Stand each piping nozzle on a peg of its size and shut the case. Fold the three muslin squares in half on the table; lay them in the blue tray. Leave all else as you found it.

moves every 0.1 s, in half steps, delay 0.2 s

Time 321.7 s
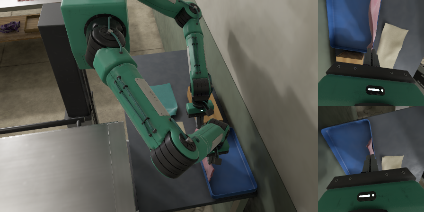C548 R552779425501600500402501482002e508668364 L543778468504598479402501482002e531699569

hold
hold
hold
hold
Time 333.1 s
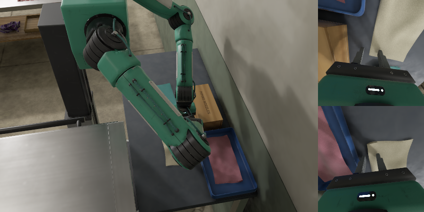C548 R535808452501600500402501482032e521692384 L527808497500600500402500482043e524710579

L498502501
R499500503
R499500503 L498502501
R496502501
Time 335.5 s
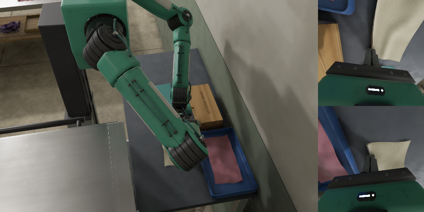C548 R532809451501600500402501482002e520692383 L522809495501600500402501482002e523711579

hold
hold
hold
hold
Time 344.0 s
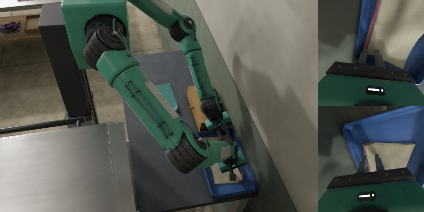C548 R585804428537593507409537483024e518687378 L576804473540591489410537475024e524707555

R497488503499500498517 L499490503498500501516
R496480501 L496482501
R496474501501500502511 L494474502500500500509
R494466500499500504500 L492466502501502502500
R489460499497500505500 L490462501499502504500
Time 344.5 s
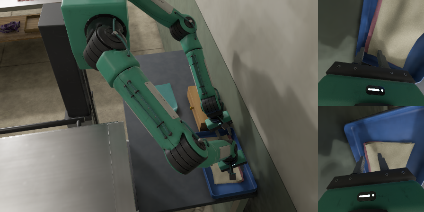C548 R585800428537593507409538483043e517685377 L576800473540591488410537475043e526705557

R481456500499500509500 L482456497497502509500e518476515
R474454498498500513500 L472456497496502514500e518474517
R467456496497500516500 L465456496497502516500
R461458496495500518500 L460460494497504518500
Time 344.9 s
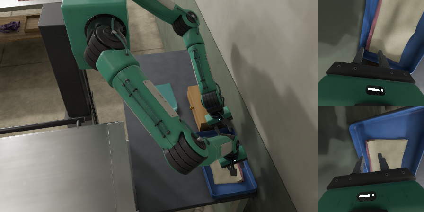C548 R581791428530595506407531483043e517678373 L573791473534593486408530476043e530700562

R461460496495500518500 L461462496497504518500
R463464495497500518500 L463466495497504518500
R467468496497500516500 L467468494497502516500
R472472497496500514500e503480497 L472472497498502513500
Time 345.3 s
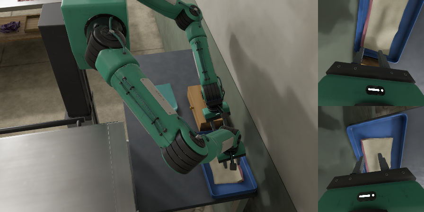C548 R573783426518598503403518482043e515672369 L565783471521596483404517479043e532697566

R478478497497500511500 L479478499497502511500
R483482499499500509500 L483484499499502509500
R487488500500500506500 L487488500
R492492501 L489492499499500503500
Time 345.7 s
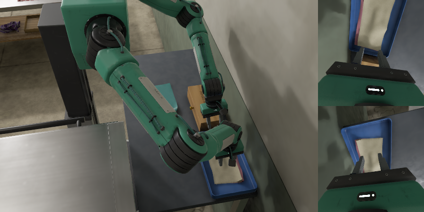C548 R569779425510600502402510482043e514668368 L561779470513597481403509480043e533696567

hold
R496496501498500501500 L496498501
hold
hold
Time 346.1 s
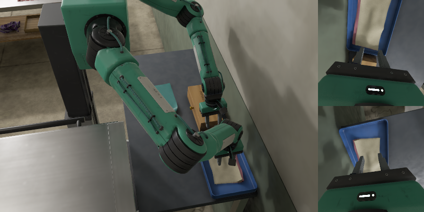C548 R567778425507600501402507482043e514668368 L559778470511597481402507480043e533696568

R495498510 L494498508
R491498518 L490498516501502502500
R486498528 L486498528
R481500538501502502500 L481500540503500501500e503494528
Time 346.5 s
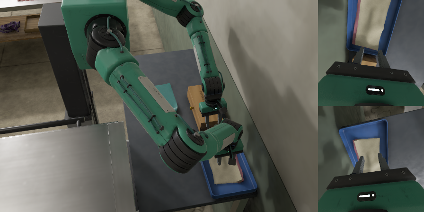C548 R567778426507600501402507481043e514668368 L558778471510598481402507481043e533696569

R473500553 L473500553505500503500e503492541
R466500564501500502500 L468502565e500496552
R463502573499500503500 L463502573503500503500
R462500577499500503500 L460502578506500504500
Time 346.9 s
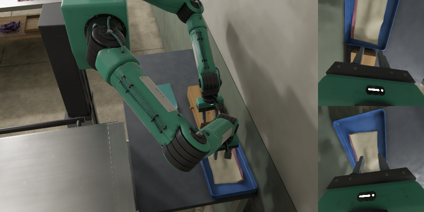C548 R561778437506600501402506482043e518670372 L553778482509598483402506481043e533695579

R461500582 L459502581506500504500
R459502581501500502500e537522543 L459502581506500504500
R459502581499500504500 L458502579506500504500
R461500582 L460502578506500504500e489488562
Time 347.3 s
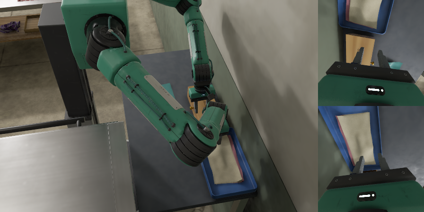C548 R553779454504600501402504482043e525675379 L545779499507599487402504481043e531694594

R459502581501500502500 L459504581506500504500e487486563
R459502581501500504500 L459504581506502504500
R459504581 L458504579504502505500
R459506581499500503500 L458508579504500505500
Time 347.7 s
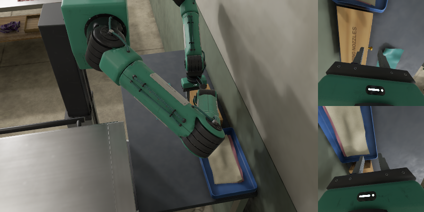C548 R546780469502600500402502482043e532681390 L538779515504599490402502481043e527692609

R459510581e530532568 L460512578506500504500
R461512580e526530569 L460514578505500503500
R459516576501500502500 L459518576504500501500
R459518576 L459520576504500501500
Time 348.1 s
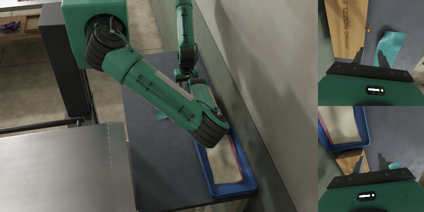C548 R536782489500600500402500482043e538689405 L528782534501600494402500482043e521690622

R461518575 L461522574505500503500e467492548
R461518575 L461522574505500503500e469490546
R463518575 L462522571504500501500e464492545
R465518568 L464522566504500501500
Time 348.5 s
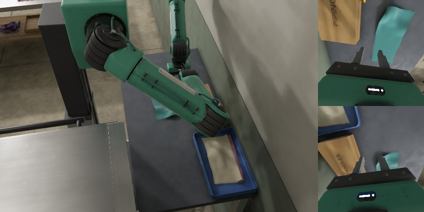C548 R529786503500600500402499482043e540698421 L521787548500600497402500482043e512689634

R470522556 L471528553
R477528541 L477534539503500501500
R485530524 L486534521
R491528511 L492530509
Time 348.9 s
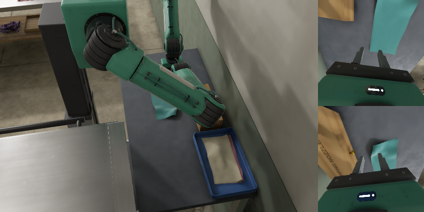C548 R522792518500600499402500482043e539705434 L514794563500600499402499482043e505689641

R495520504 L495522504
R496510501 L496512501
L497506499
R497500499
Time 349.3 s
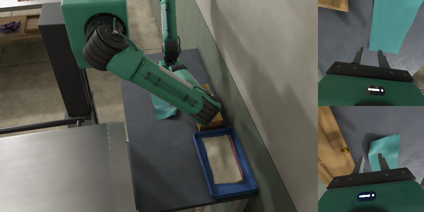C548 R521797520500600500402499482043e537708436 L513799564499600500402499482043e504692641

hold
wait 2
L497498499
R501498496 L497498497
L499498496
